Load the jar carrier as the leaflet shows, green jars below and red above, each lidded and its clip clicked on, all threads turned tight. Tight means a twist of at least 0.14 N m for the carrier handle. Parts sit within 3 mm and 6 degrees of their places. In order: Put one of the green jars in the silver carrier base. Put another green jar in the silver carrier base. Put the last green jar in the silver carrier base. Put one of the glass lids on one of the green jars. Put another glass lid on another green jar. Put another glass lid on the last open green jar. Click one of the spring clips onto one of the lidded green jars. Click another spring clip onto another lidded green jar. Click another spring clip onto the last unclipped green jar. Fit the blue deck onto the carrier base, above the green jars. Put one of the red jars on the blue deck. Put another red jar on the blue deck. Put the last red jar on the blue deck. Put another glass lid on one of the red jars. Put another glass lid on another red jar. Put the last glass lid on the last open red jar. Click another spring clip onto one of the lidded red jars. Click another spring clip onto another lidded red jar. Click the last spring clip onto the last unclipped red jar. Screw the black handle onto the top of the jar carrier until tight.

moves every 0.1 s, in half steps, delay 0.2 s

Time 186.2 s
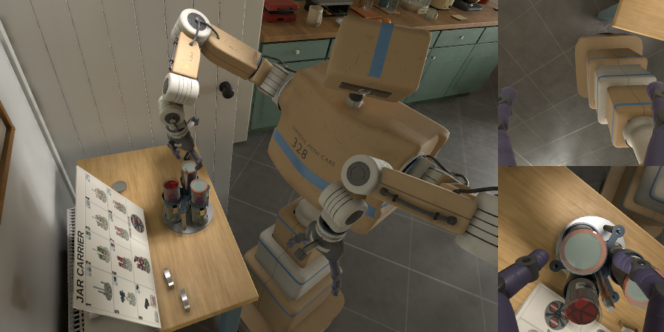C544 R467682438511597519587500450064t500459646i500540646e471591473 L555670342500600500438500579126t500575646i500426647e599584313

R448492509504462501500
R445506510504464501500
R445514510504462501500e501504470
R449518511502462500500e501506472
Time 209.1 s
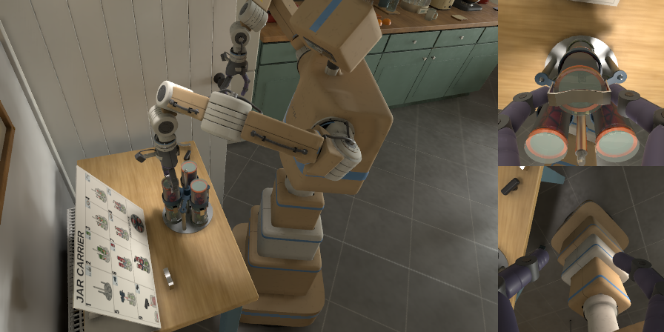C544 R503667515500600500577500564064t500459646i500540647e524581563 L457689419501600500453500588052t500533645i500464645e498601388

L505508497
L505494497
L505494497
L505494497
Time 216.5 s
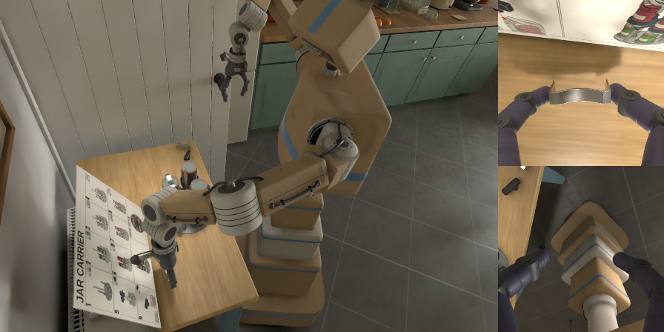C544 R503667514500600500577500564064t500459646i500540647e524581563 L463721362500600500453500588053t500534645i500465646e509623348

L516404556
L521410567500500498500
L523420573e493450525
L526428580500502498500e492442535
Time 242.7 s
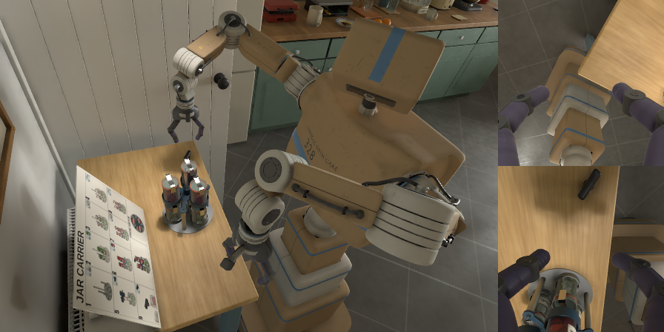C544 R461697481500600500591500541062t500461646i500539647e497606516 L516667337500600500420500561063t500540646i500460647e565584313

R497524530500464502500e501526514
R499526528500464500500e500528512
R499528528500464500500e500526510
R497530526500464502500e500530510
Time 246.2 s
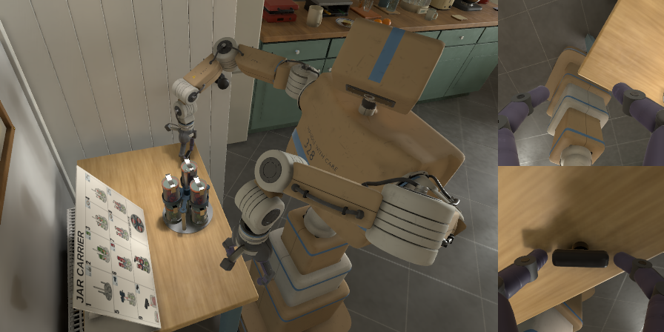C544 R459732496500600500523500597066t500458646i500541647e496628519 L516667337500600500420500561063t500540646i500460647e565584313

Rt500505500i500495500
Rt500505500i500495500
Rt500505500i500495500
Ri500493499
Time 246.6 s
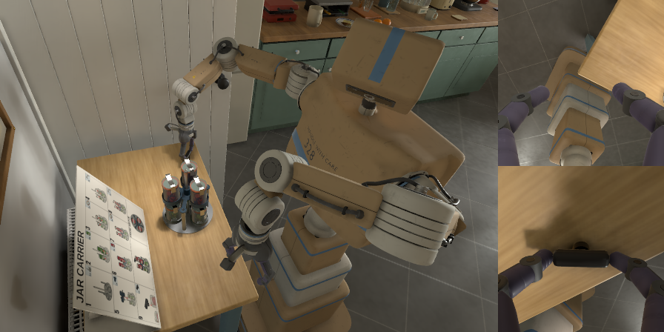C544 R459732496500600500523500597053t500466646i500535647e496628519 L516667337500600500420500561063t500540646i500460647e565584313

Rt500512497i500480495
Rt500520494i500469490
Rt500522493i500467489
R502492498500498500500t500523493i500466488
R502470498500492500500i500466489
R503442496500484500500
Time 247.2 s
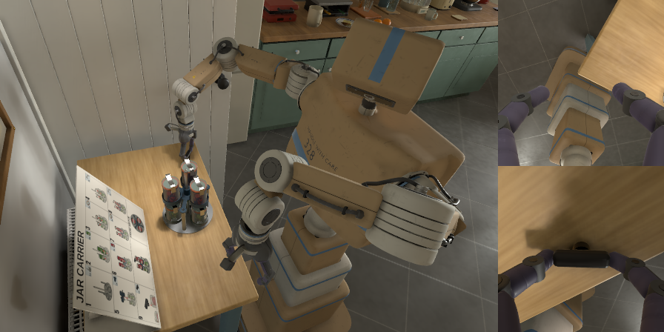C544 R459731496500600500523500597049t500467645i500533646e496628519 L516667337500600500420500561063t500540646i500460647e565584313

R503418492500476500500
R505406485500472500500
R507402471500470500500
R509406459500468498500
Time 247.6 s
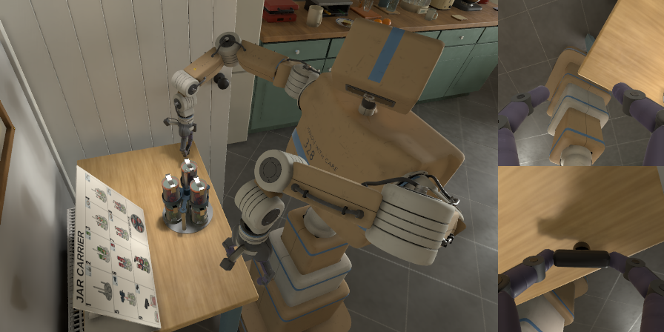C544 R459716495500600500507500600049t500467645i500533646e498621523 L516667337500600500420500561063t500540646i500460647e565584313

R510408445502466498500
R512416435502468498500e485448461
R513422425500468498500e485438450
R514430423500468498500e486440445
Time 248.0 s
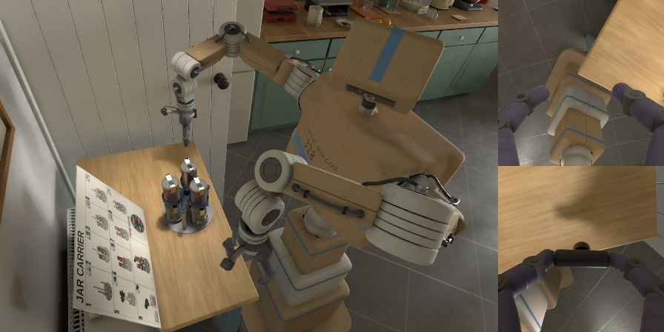C544 R460699486500600500485500599049t500467645i500533646e497611519 L516667337500600500420500561063t500540646i500460647e565584313

R515434417500468500500e485446436
R516440411500470500500e488448431
R516446413500478498500e491452427
R516444409500484498500e493456424
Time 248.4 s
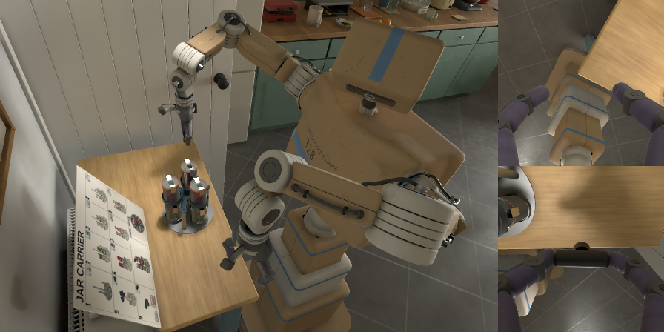C544 R462685469499600500463499593049t500467645i500533646e495599507 L516667337500600500420500561063t500540646i500460647e565584313

R514446409498492500500e502454421
R514446409e506458420
R516446411
R518452412e509470416
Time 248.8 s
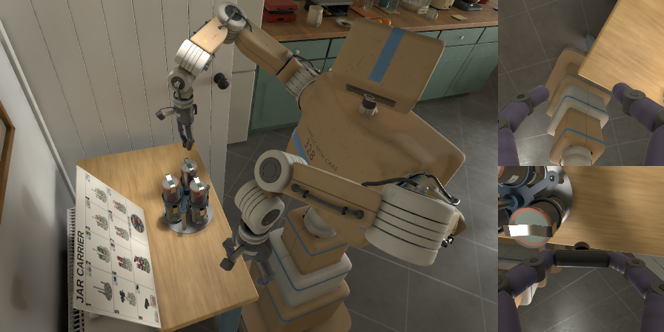C544 R465674450500600500454500589049t500467645i500533646e496589491 L516667337500600500420500561063t500540646i500460647e565584314

R516468413e513476415
R515488419
R510516447
R507534475
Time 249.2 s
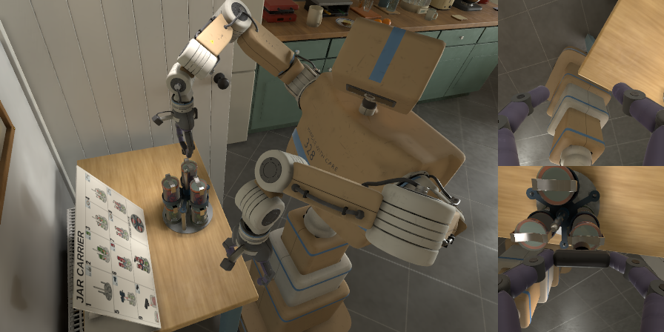C544 R468666429500600500454500589049t500467645i500533646e498584474 L516667336500600500420500561063t500540646i500460647e565584313

R503526494
hold
hold
hold
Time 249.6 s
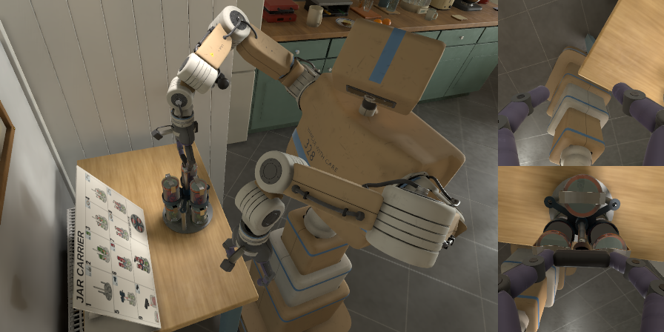C544 R468671425500600500454500589049t500467645i500533646e496587471 L516667336500600500420500561063t500540646i500460647e565584313

hold
hold
R502500502
R503500505
R503498505
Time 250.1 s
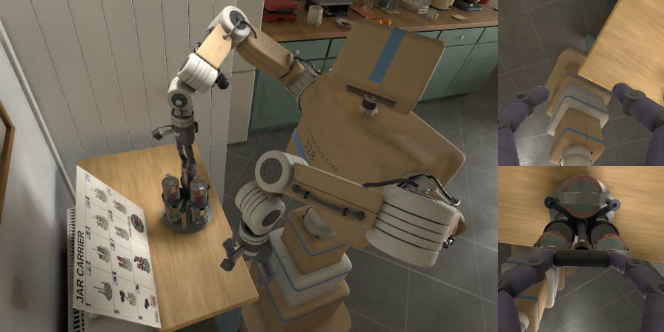C544 R468671425500600500454500589049t500467645i500533646e496587472 L516667336500600500420500561063t500540646i500460647e565584313

hold
hold
R502510500
R504520499
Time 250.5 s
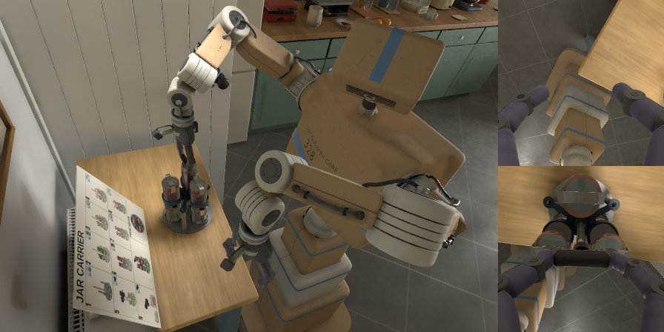C544 R468671425500600500454500589049t500467645i500533646e496587472 L516667336500600500420500561063t500540646i500460647e565584313

R504518501
R502512500
R502506500
R502500500500506500500
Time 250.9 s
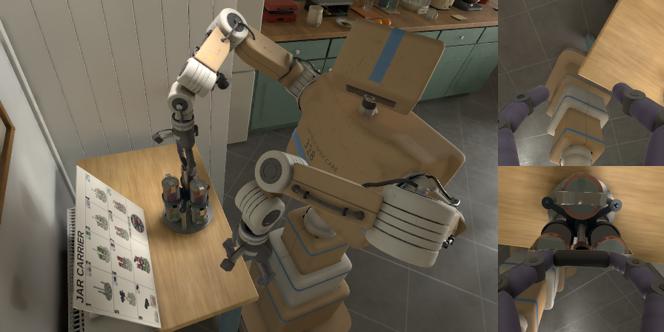C544 R469675425500600500454500589049t500467645i500533646e495589472 L516667336500600500420500561063t500540646i500460647e565584313

R502500500500544500500
R502500500500584500500
R502500502500604500500e492514497
R500498502500610500500e497506495
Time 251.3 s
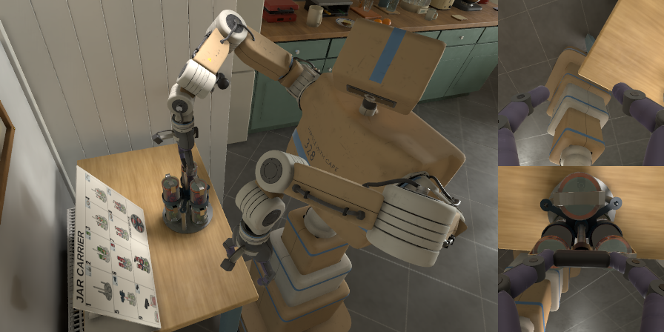C544 R469675425500600500483500599049t500467645i500533646e494591472 L516667336500600500420500561063t500540646i500460647e565584313

R500498502500606500500
R502500502500608500500e499502494
R502500502500608500500
R502498502502608500500e501500494
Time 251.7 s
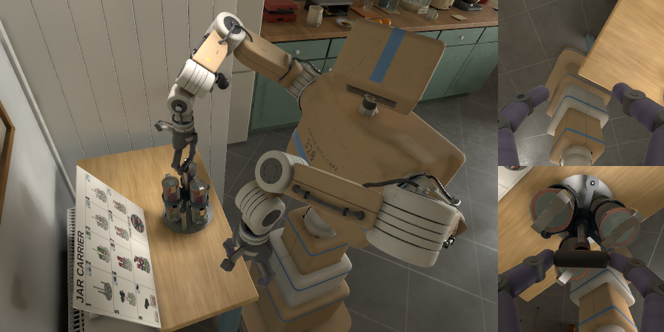C544 R468675425500600500551500586049t500467645i500533646e493592472 L516667336500600500420500561063t500540646i500460647e565584313

R502498502500608500500
R502500502500606500500e501500496
R501500504500608500500e503496494
R504498503502606500500
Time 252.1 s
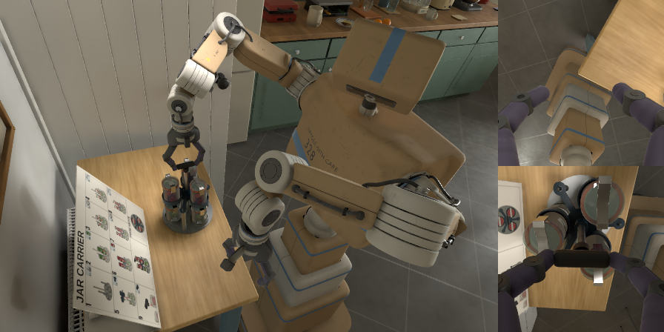C544 R468676425500600500597500522049t500467645i500534646e493592473 L516667336500600500420500561063t500540646i500460647e565584313

R504498503500606500500e499502494
R504500503500606500500
R504498503500608500500e499502494
R504498503500608500500e501500494
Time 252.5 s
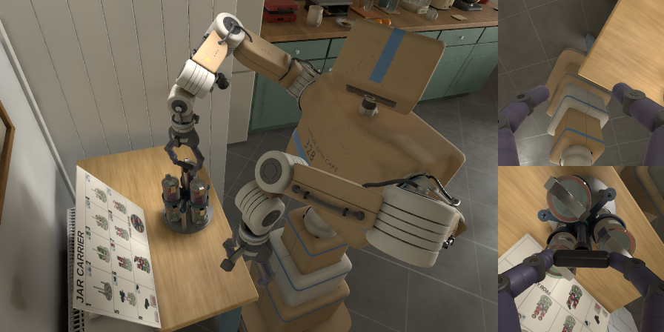C544 R468676425500600500578500438049t500467645i500533646e493592473 L516667336500600500420500561063t500540646i500460647e565584313

R504500503500608500500e501500494
R504498503500606500500e499504496
R504498503500606500500e499502496
R504498503500600500500e499502496
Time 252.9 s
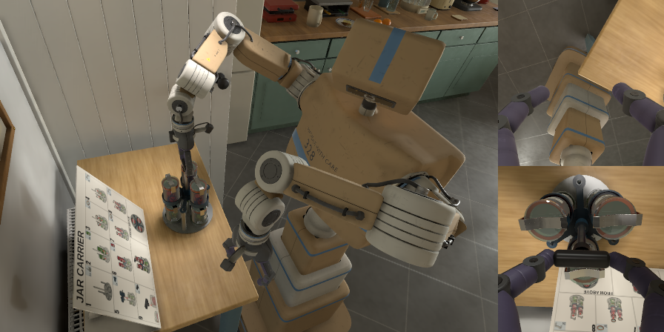C544 R468676425500600500510500400049t500467645i500534646e493592473 L516667336500600500420500561063t500540646i500460647e565584313

R504498501500564500500
hold
hold
R504498501500500500500
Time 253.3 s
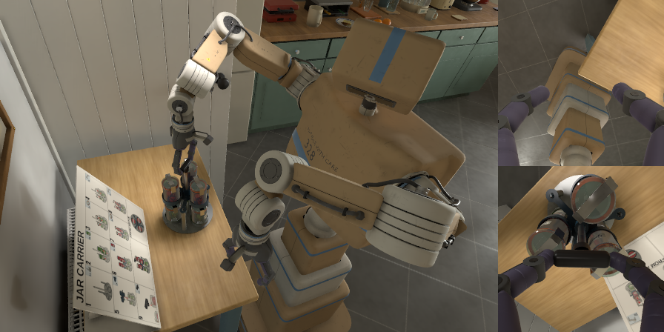C544 R468676425500600500462500407049t500467645i500533646e493592473 L516667336500600500420500561063t500540646i500460647e565584313

hold
Rt500517496i500474493
Rt500506499i500491499
Rt500499500i500501500
Rt500497500i500503500
Rt500495500i500504500
Rt500493500i500506500
hold
R502498502i500503500
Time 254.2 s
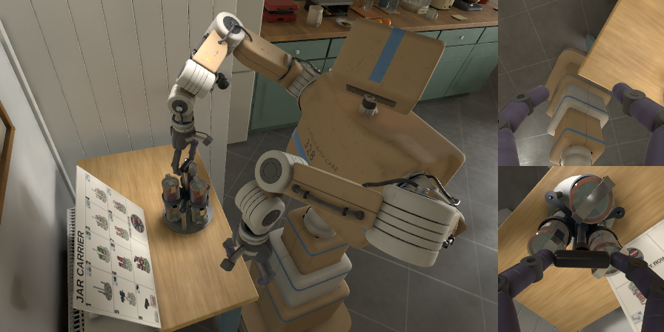C544 R469676425500600500462500407060t500462646i500538647e493592473 L516667336500600500420500561063t500540646i500460647e565584313

R500498502
R484496501500492500500
R470494499500482500500
R472496487500478500500
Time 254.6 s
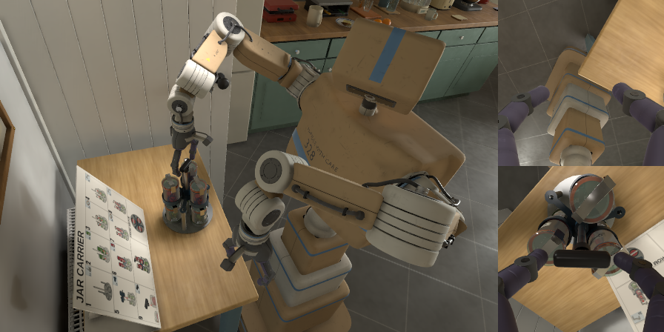C544 R468676426500600500463500407066t500458646i500541647e493592472 L516667336500600500420500561063t500540646i500460647e565584313

R492498478500478500500
R521498485500478502500
R545496496500478502500
R556496492500478500500
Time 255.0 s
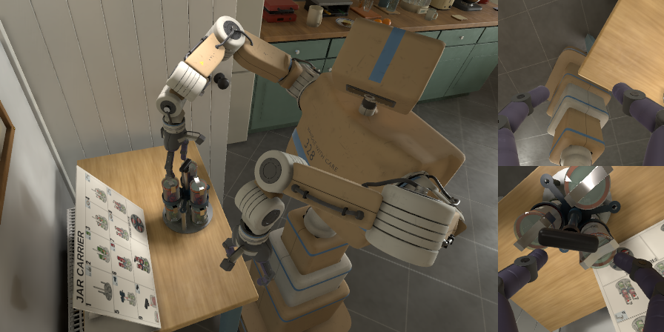C544 R465676422500600501481501402066t500458646i500541647e494592467 L516667336500600500420500561063t500540646i500460647e565584313

R553498479500478500500
R539498464500480500500t500500501e509494473
R526498456498480500500e511496459
R510498455498478500500t500502501
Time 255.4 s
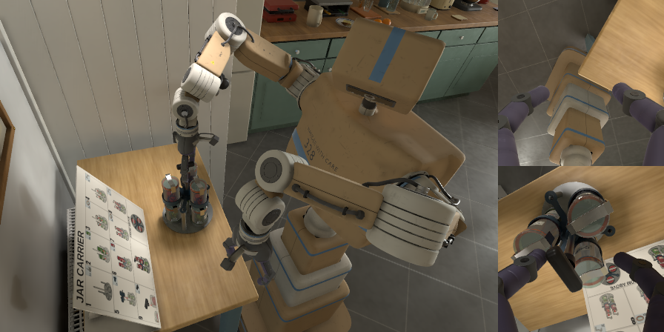C544 R475675418499600500497500400067t500457646i500541647e495590467 L516667337500600500420500561063t500540646i500460647e565584313

R495498459500478498500t500503500
R479498468500478500500
R469498480500478502500t500503499
R464498498498478500500
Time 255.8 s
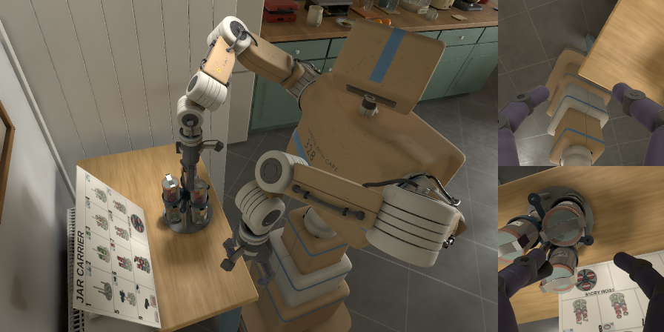C544 R474676409500600501513501401067t500458647i500541647e498591457 L516667336500600500420500561063t500540646i500460647e565584313

R465498514498480500500
R472500532500480502500
R482500545500478502500
R499498553500478500500t500498500e486498542
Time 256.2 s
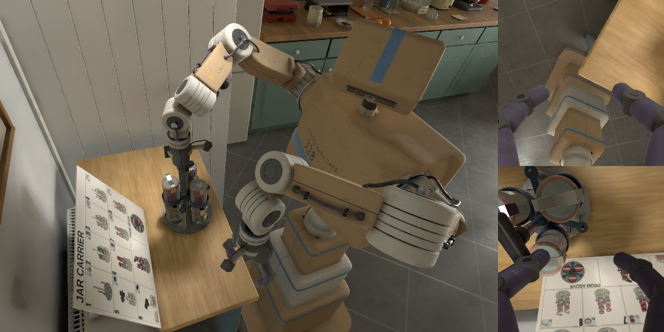C544 R467676410500600500527500404063t500461646i500541647e498591456 L516667336500600500420500561063t500540646i500460647e565584313

R515496553500478500500
R530498546500478500500t500497501
R544498536500478500500t500497501
R551498521500480500500
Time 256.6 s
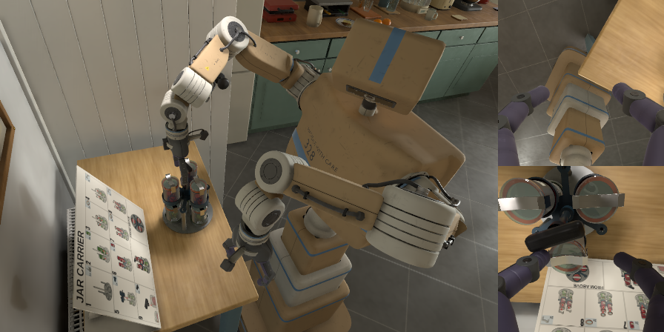C544 R468676421500600500545500411064t500460646i500541647e495589468 L516667336500600500420500561063t500540646i500460647e565584313

R554498506500480500500t500499500
R553498489500478498500
R547498476502478498500
R533498465500480498500
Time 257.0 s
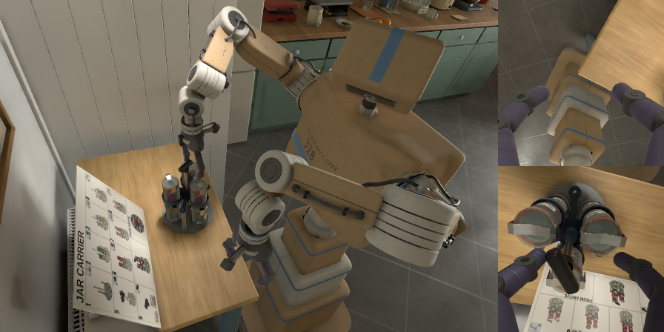C544 R477676423499600499557500418068t500457646i500541647e496587473 L516667336500600500420500561063t500540646i500460647e565584313

R518498458500478498500t500502500
R499498461500478500500t500503500
R484498467500478500500
R471498479498478500500t500503499
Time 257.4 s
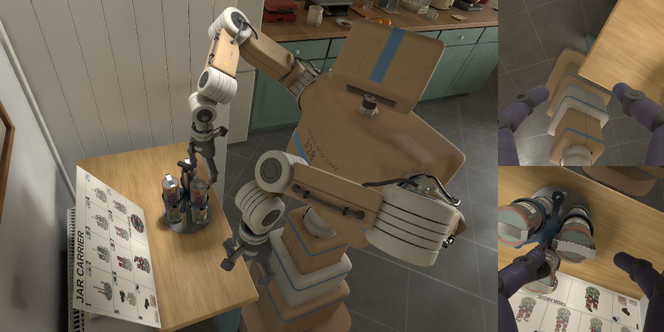C544 R482676415500600500571500429068t500457646i500541647e497587465 L516667336500600500420500561063t500540646i500460647e565584313

R463498493498478502500
R459498513500478502500
R464498528500478500500
R474498542500480500500t500498501
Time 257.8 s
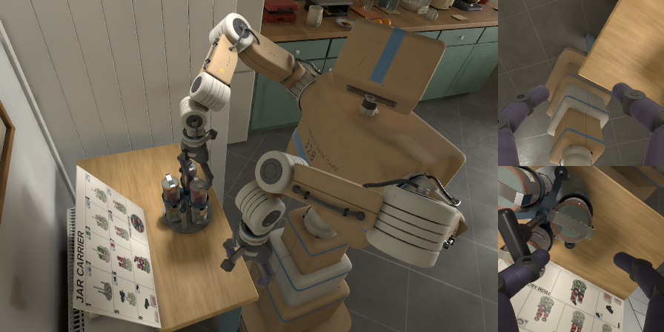C544 R474676413500600500582500442063t500461645i500541647e498588461 L516667336500600500420500561063t500540646i500460647e565584313

R487500552500480502500t500497501
R504498556500478502500t500497501e489500549
R519498554500478500500t500497500e493496552
R532498546500478500500
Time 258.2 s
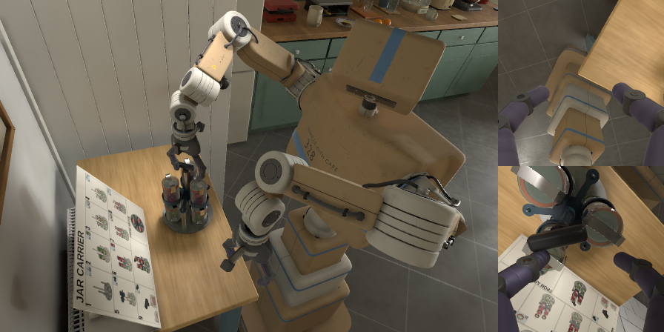C544 R471676422500600500590500456065t500459646i500541647e496587470 L516667336500600500420500561063t500540646i500460647e565584313

R545498532500480500500
R550496515500480500500
R551498501502478498500
R543498485502478498500t500502500
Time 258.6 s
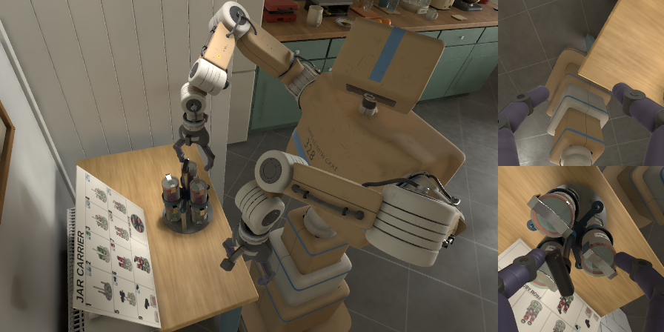C544 R478676429499600499595500469068t500456646i500541647e497585479 L516667336500600500420500561063t500540646i500460647e565584313

R534498471500478498500
R519498463500478500500t500503500
R503498462500480500500t500503500
R486498465500478500500t500503500
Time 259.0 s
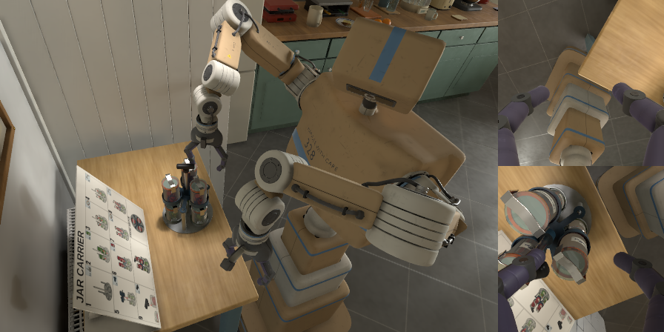C544 R486676424500600500599500488067t500457646i500541647e498584474 L516667336500600500420500561063t500540646i500460647e565584313

R472498473498478500500t500501500
R461498489498478500500
R455498504500478500500
R458498521500478502500t500498500
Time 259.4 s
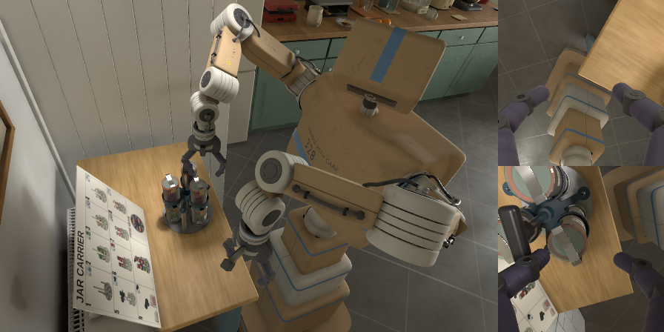C544 R481676419500600500600500502063t500461646i500541647e498585468 L516667336500600500420500561063t500540646i500460647e565584313

R463498536500480502500t500497500e490510521
R475498548500480502500e487514536
R490498555500478500500t500497500e488512545
R506498556500478500500
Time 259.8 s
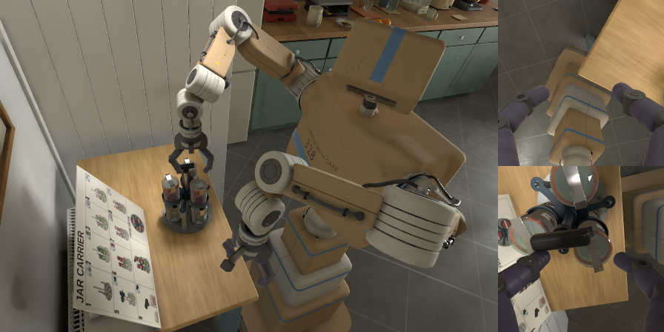C544 R472677423500600500598500518065t500460646i500541647e496587472 L516667336500600500420500561063t500540646i500460647e565584313

R521498551500480500500t500499500
R534498539500480500500
R540498526502478500500t500501500
R534498514502478500500t500502500
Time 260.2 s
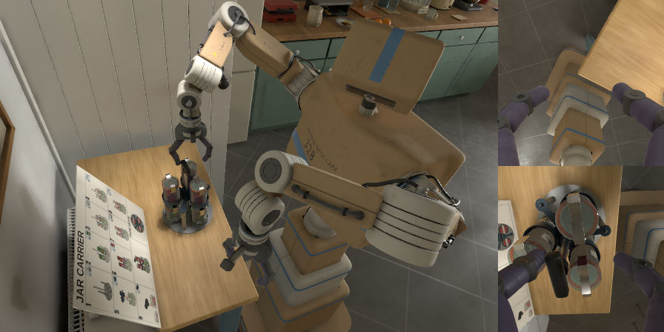C544 R474677435500600499594500534068t500456646i500541647e496586483 L516667336500600500420500561063t500540646i500460647e565584313

R519498507500478500500t500503500
R489498506500480500500
R462496505500480498500t500503500e487518492
R449498491500478498500
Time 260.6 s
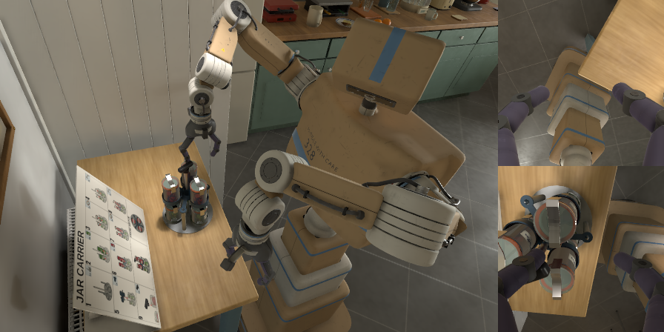C544 R478677438500600500586501551067t500458646i500541647e497586486 L516667336500600500420500561063t500540646i500460647e565584313

R448498472500478500500
R465498455500478502500
R485496447500478502500
R504496454500478502500
